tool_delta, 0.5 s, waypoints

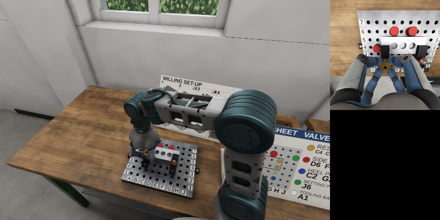R -78 564 345, 0 100 0, 52 0 -85, 25, tips 0 -21 157, 22 0 157, 0 23 157, -22 0 157. Base. Head 14 43. Camera 1552, 0 68 73, 100 0 0

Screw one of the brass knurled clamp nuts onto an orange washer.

R500500510500500500485t500512495i481501491m501481491r516501493 E499500
